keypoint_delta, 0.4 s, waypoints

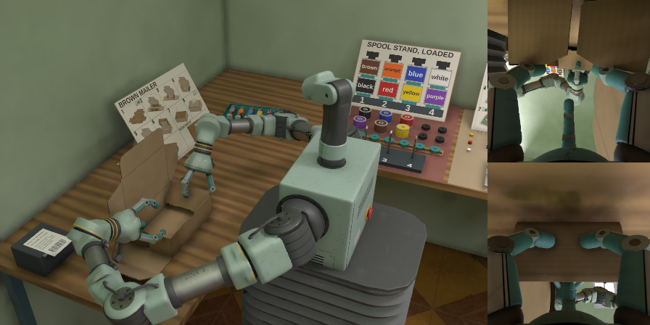R -186 978 1326, -26 82 -52, 60 -28 -75, 42, tips 0 -29 134, 24 12 133, -26 15 135. L -274 918 1133, 53 43 73, -81 51 28, 72, tips 0 44 146, 38 -22 147, -38 -22 147. Base. Camera 1817, -1 54 84, 100 1 0

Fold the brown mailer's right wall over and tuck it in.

R500515500514494484486507518t500509496i492497495m511494494 L499511500494504503507493498t500507500i509503500m499499500 B500500500
